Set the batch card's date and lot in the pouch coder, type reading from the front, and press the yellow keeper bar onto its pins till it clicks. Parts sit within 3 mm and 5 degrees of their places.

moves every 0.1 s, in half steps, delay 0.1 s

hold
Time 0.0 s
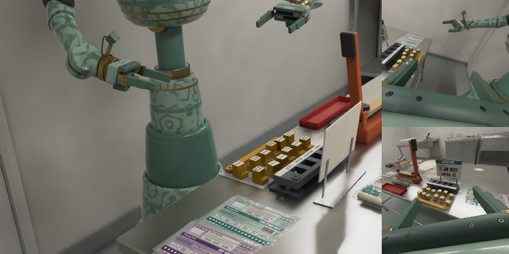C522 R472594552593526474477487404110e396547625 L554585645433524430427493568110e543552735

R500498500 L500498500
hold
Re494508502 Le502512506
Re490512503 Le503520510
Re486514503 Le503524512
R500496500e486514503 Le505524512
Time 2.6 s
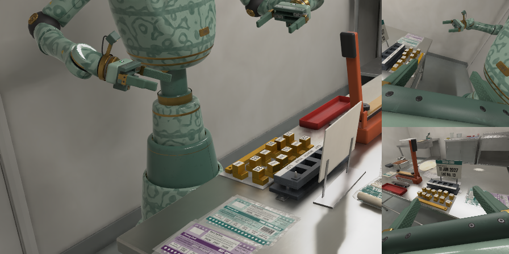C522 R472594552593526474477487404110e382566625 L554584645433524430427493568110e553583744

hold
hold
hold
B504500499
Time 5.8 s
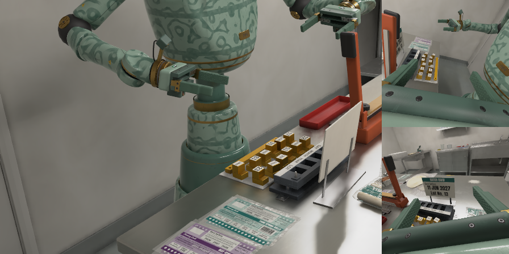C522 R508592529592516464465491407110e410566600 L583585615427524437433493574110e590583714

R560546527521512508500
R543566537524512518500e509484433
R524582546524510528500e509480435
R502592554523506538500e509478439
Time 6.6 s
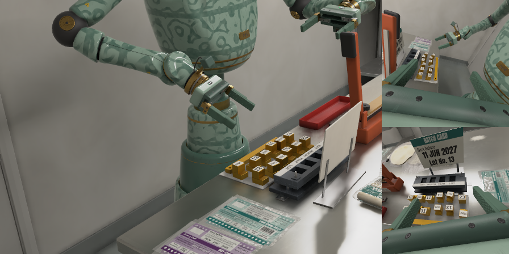C522 R519620546574555461452503412110e413560576 L583585615427524437433493574110e590583714

R482526520505498518500e505490482
Re501494490
hold
R500498500
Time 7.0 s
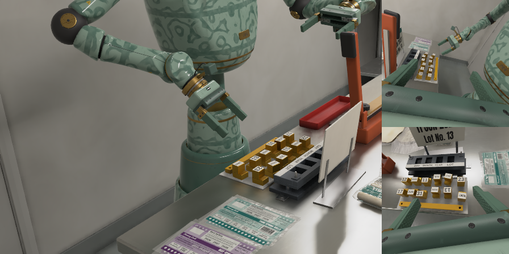C522 R515627551566567465453500412110e414558572 L583585615427524437433493574110e590583714

hold
R500500500500500500460
R508504501500502500460
R522510502502506502460
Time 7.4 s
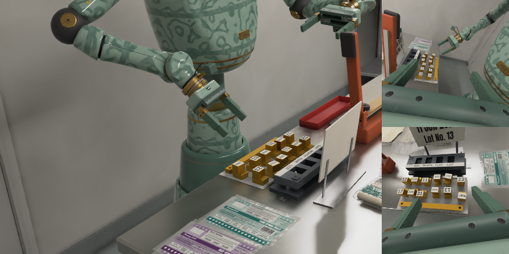C522 R515627551566567465453500412105e414558572 L583585615427524437433493574110e590583714

R548520504504510506464
R573534506505514508500
R587542509507518507500
R591546511507520507500
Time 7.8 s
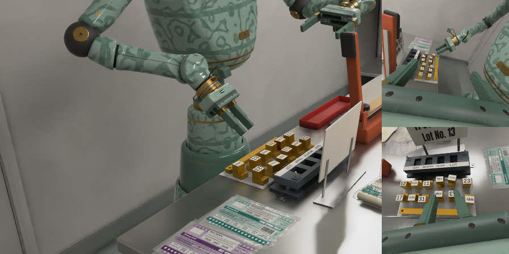C522 R525632552561570462447500415034e423570573 L583585615427525437433493574110e590583714

R589544511507518509500
R583538511505518508500e602568544
R559524507502512506500e571544536
R531512506502506504500
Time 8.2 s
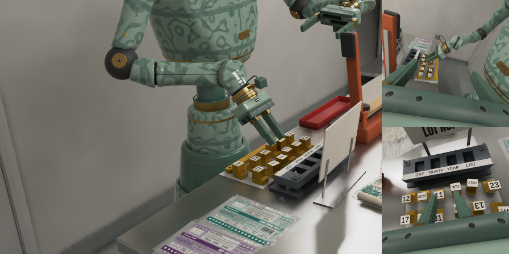C522 R545641554551575457435500424034e445588582 L583585615427525437433493574110e590582714

R510504501
hold
hold
hold
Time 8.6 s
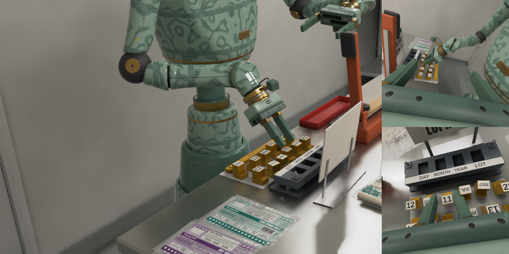C522 R549643554548576457433500425034e451591584 L583585615427524437433493574110e590583714

hold
hold
R498498500
hold
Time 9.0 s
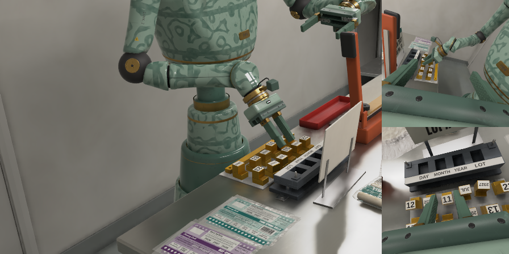C522 R549643554548576457434500425034e451591584 L583585615427524437433493574110e590583714

hold
hold
R500502500
R500508500
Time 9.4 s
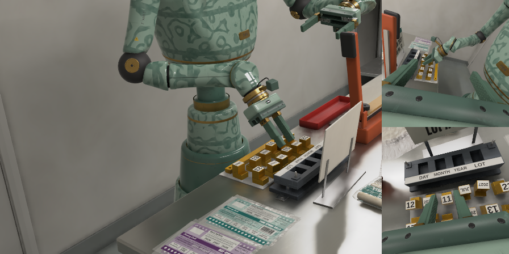C522 R549643554548576457434500425034e451591584 L583585615427524437433493574110e590583714

R500516500500498498500
R500522500
R500524500500498500500
R500524500
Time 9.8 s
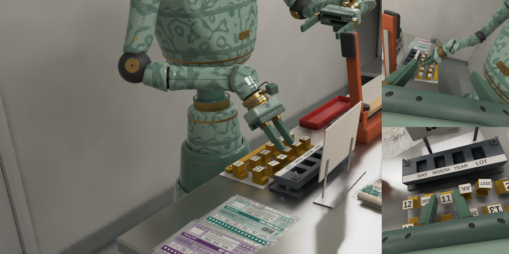C522 R549646554549576457434500425034e451591584 L583585615427524437433493574110e590583714

R500518500
R500510500
hold
hold
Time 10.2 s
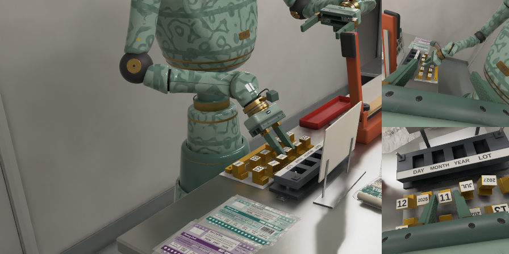C522 R549650554549576458435500424034e452591584 L583585615427524437433493574110e590583714

R500500500500500500466
hold
hold
hold
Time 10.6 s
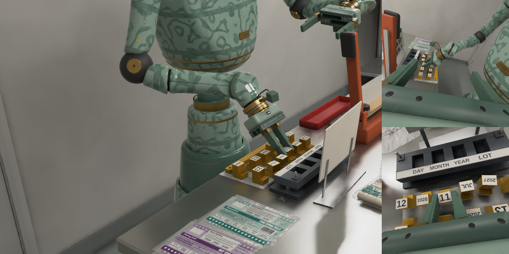C522 R549650554549576458435500424025e452591584 L583585615427524437433493574110e590583714

R498498500
R498488500
R500476500
R502456500
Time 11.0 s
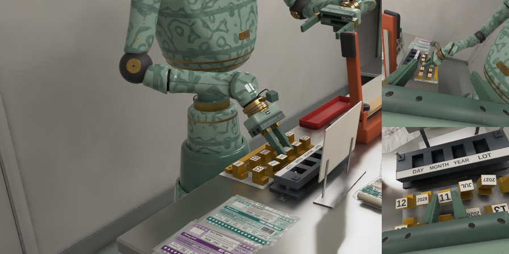C522 R549650554549576458435500424025e451591583 L583585615427524437433493574110e590583714

R508438499500500498500
R528438494502502494500
R553448488501502488500
R571468484501502484500e548512500
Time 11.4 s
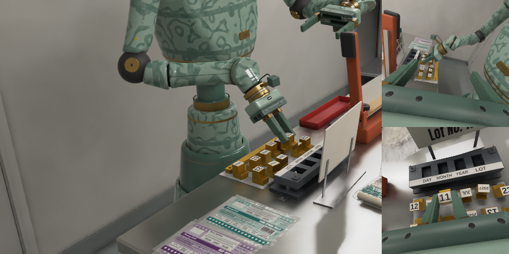C522 R551639553550575458434502425025e452590582 L583585615427524437433493574110e590583714

R577488482501502482500
R573504482503502482500
R561514487503502484500
R536514493
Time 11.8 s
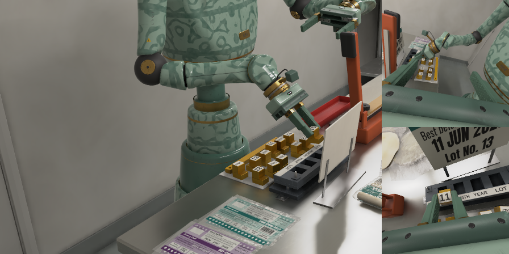C522 R567635549558569458434511426025e463592581 L583585615427524437433493574110e590583714

R514512499500500496500
R502506500
R498502500
hold
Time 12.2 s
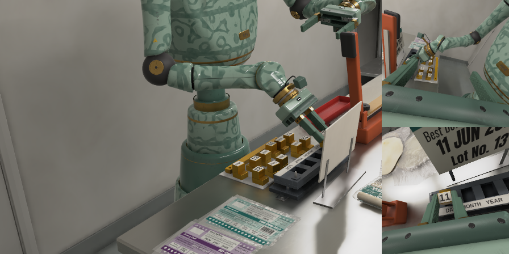C522 R572638548561567458434514426025e467593581 L583585615427524437433493574110e590583714

hold
hold
R498504500
R498508500498500498500
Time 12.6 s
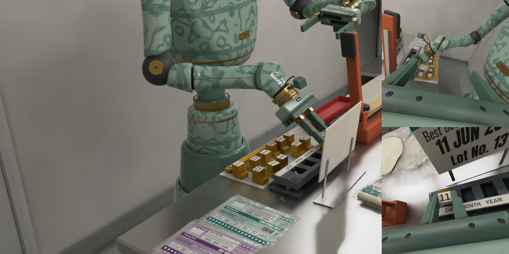C522 R572638548561567458434514426025e467593581 L583585615427524437433493574110e590583714

R498508500
R498506500
R496502500
R494500500
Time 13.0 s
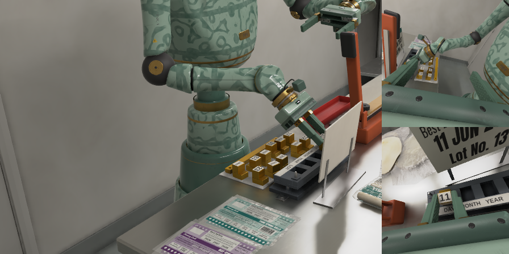C522 R572640548562566457434514426025e467593581 L583585615427524437433493574110e590583714

R494502500500500502500
R496504500500500506500
R498506500499500514500
R500508502497500518500
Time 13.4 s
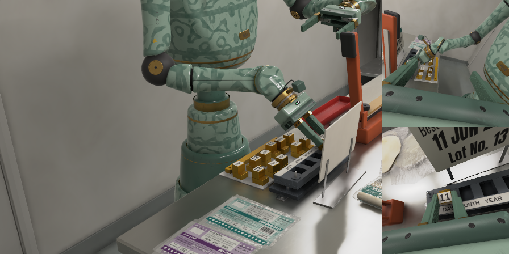C522 R571641548561567457434513426025e467593581 L583585615427524437433493574110e590583714

R502512502497502518500
R502512502497502516500
R500508502499500512500
R500504500499498508500
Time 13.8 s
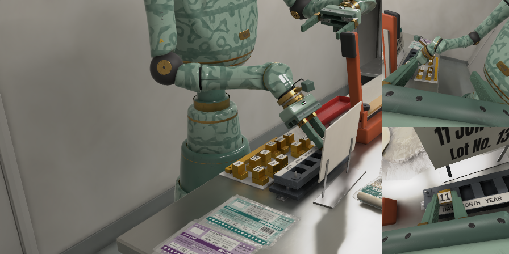C522 R572643548551574456432503427025e473593582 L583585615427524437433493574110e590583714

R500504500
hold
hold
hold
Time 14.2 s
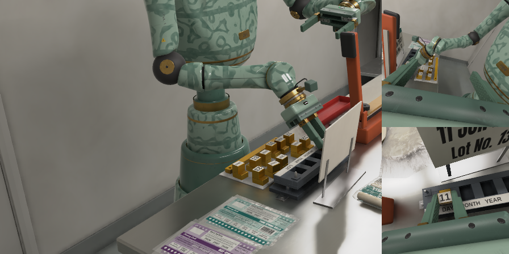C522 R572643548549575456433500426025e474593581 L583585615427524437433493574110e590583714

Re501494486
R500502500e499486466
Re502482454
R500502500500500500510e502480454
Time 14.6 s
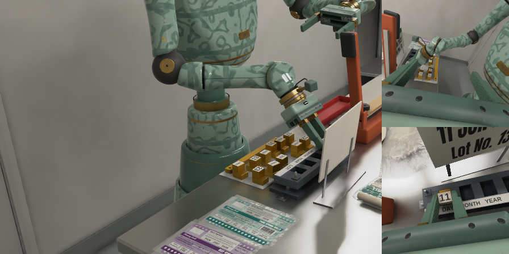C522 R572643548549575456433500426025e474592578 L583585615427524437433493574110e590583714

R500502500500500500508e504486470
Re503494488
R500496500
R500494500
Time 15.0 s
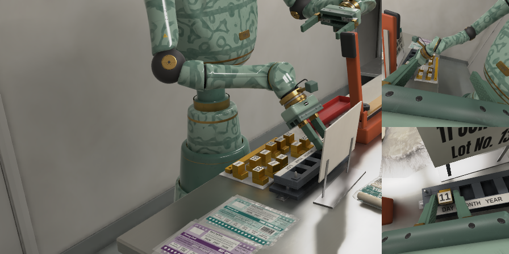C522 R572644548549575456433500426033e474589572 L583585615427524437433493574110e590583714

R500488500
R500480500
R494468502506506500500
R491460509512514499500
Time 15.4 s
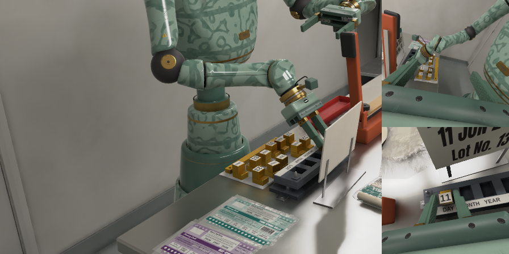C522 R572641548549575456433500426033e474589571 L583585615427524437433493574110e590583714

R480472520528530498500
R466490531544548496500
R459502537550560498500
R455504540550568500500
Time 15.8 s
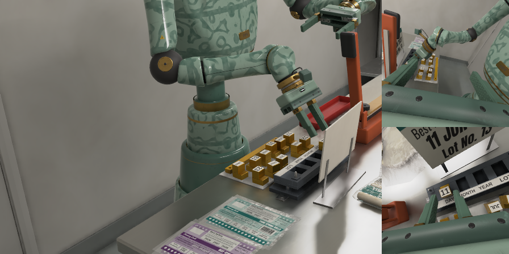C522 R568636552541583462419515444033e473591576 L583585615427524437433493574110e590583714

R453504542548572502500
R453506542547574506500e530520592
R453508542543576511500
R453512542539578515500
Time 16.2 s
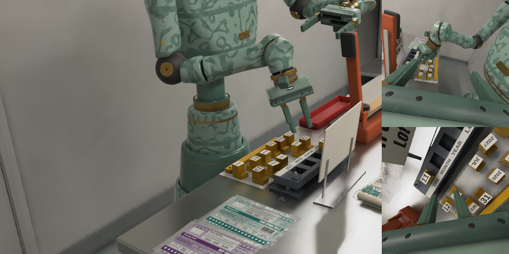C522 R558636560524594478403525500033e476596592 L583585615427524437433493574110e590583714

R453522542534576519500e542502569
R457532540528572520500e523500534
R470530529519552516500e511500513
R483522515511530511500
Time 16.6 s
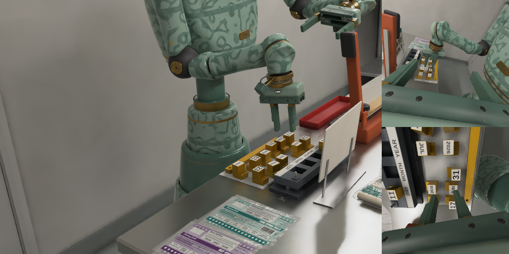C522 R549641569505600496418507556033e483597606 L583585615427524437433493574110e590583714

R493510507504514506500
hold
hold
R500500500
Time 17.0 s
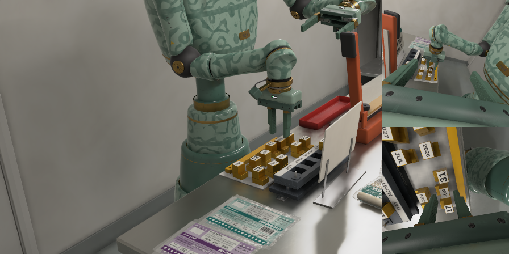C522 R546644571500600500426500568033e485597608 L583585615427524437433493574110e590583714

R500500500500500500496
R500502500
R500506500
R500514498
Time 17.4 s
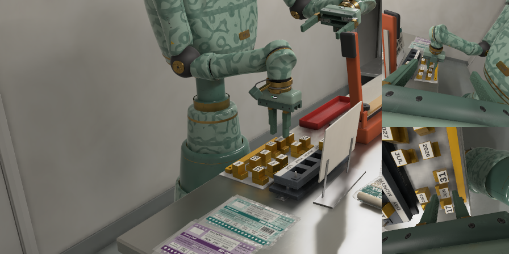C522 R546644571500600500426500568029e485597608 L583585615427524437433493574110e590583714

R500522498
R500526498
R500524500
R500518500
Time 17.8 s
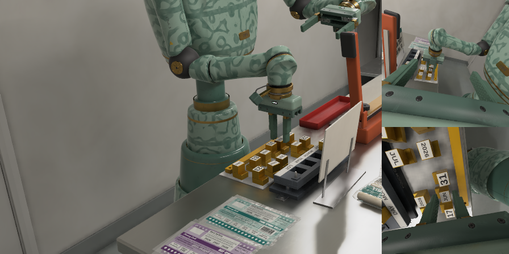C522 R546649571500600500426499568029e483597606 L583585615427524437433493574110e590583714

R500510500
R500504500
hold
hold
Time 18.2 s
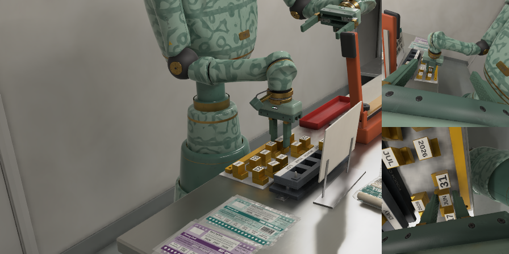C522 R547651571500600500426500568029e483597604 L583585615427524437433493574110e590583714

R500500500500500500471
hold
hold
hold
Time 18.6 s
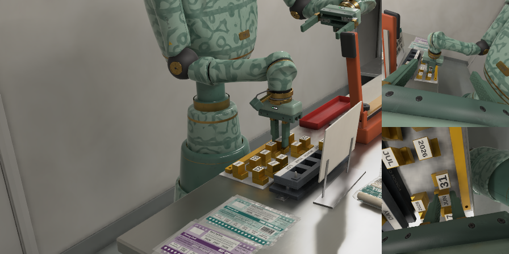C522 R547651571500600500426500568020e483597604 L583585615427524437433493574110e590583714

R500498500
R500490500
R500478500
R500458500
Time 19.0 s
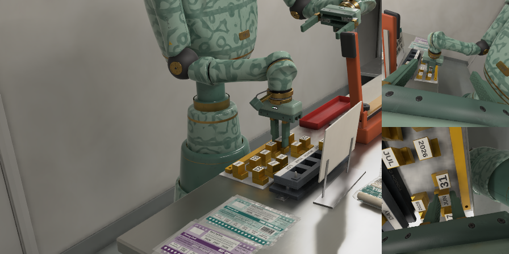C522 R547651571500600500426500568020e483597605 L583585615427524437433493574110e590583714

R500438498e513498511
R511430483500500496500e519496492
R521434462500500494500e533492481
R533452441501500490500
